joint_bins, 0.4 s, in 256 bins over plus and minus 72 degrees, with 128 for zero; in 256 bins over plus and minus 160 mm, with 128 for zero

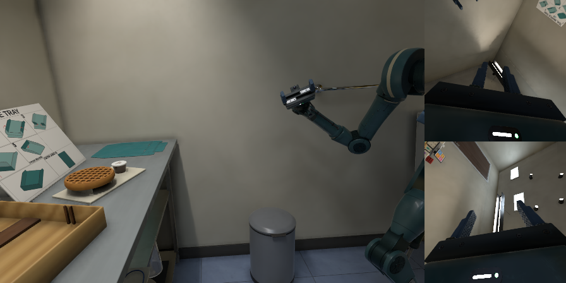R joints 0 24 38 115 -57 60 -35, 421 -346 1071, 64 64 42, -76 53 37, 90. L joints 8 -2 5 118 -81 63 -53, 444 76 1034, 37 -83 42, 93 34 -13, 33. Torso joints 319. Base. Camera 1044 385 1147, -36 -90 -26, -92 39 -6

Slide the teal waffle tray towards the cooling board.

143 110 116 110 140 119 131 209 128 127 115 108 155 114 127 70 127 128 128 128
